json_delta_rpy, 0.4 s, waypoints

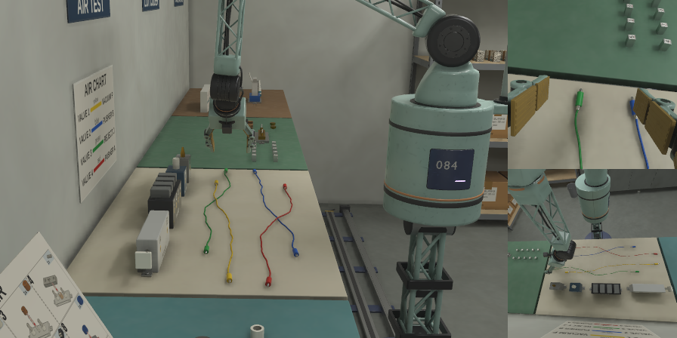R -358 -625 959, -69 4 -73, 5 100 0, 117. Base. Camera 1775 -593 1484, -96 2 -27, 2 100 2

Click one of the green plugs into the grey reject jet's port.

{"arm": {"position": {"x": -9.0, "y": -16.5, "z": -34.7}, "rotation": {"roll": 0.0, "pitch": 0.1, "yaw": -0.3}, "grip": 0.32}, "base": {"forward": -0.2, "left": 0.0, "turn_left": 0.0}}
